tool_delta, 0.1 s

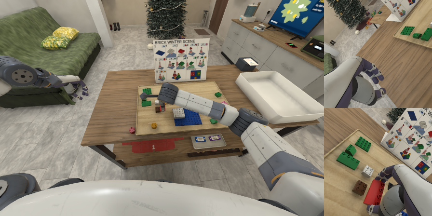R 4 493 414, 0 100 1, -4 -1 100, 57, tips 15 12 124, 23 84 125, 6 84 125, -10 43 55, -22 42 50. L -391 375 380, 0 100 0, -26 0 -97, 16, tips 15 -31 124, 24 -62 126, 6 -62 125, -10 -40 66, -22 -39 60. Base. Head 5 51. Camera 1366, 0 78 63, 100 0 0

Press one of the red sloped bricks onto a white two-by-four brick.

R482498498501499533486t504544486i498475496m500477494r500499500l500500500 L500500500500500500499t500500500i500500500m500499501r500500500l500499500 B500500500
